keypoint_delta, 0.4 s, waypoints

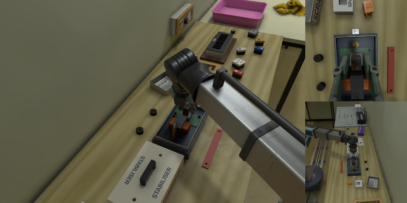R 102 554 585, 16 94 30, 89 0 -46, 34. Camera 639, -2 67 75, 100 3 0

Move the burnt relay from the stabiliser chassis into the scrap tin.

R500499500530500484470500515
